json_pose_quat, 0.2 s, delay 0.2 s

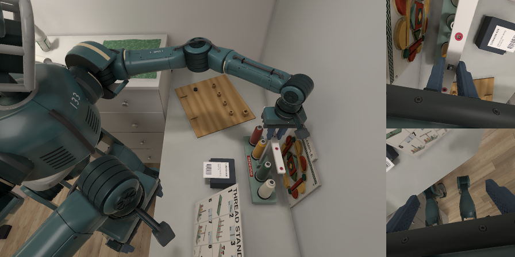R 399 -99 374, 0 0 -100, 0 -100 0, 110. L 620 305 260, 0 -1 -100, -92 -39 0, 20. Base. Camera 553 -143 858, -26 51 -82, 91 41 -4
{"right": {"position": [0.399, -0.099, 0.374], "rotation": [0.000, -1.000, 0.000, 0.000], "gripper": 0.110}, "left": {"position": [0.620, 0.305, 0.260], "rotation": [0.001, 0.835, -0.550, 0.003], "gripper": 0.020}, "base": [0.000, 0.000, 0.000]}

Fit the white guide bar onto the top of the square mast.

{"left": {"position": [0.621, 0.305, 0.251], "gripper": 0.015}}
